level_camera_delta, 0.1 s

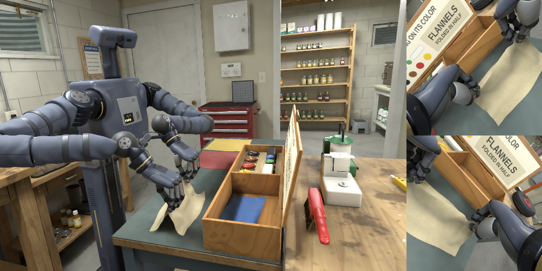R -117 372 673, 3 100 -1, 100 -3 -7, 0, tips 17 44 122, 21 56 126, 5 51 124, -13 47 122, -28 49 109. L -82 370 847, 2 100 -1, -85 3 52, 0, tips 16 -38 123, 21 -50 126, 3 -45 124, -13 -47 121, -28 -50 110. Base. Camera 432, -2 25 97, 100 7 0

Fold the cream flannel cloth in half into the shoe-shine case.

R501479499500500499500t502528485i498478490m500492496r500500500l500500500 L504479498499501499500t504469485i498522490m502507496r500500500l500500500 B500500500
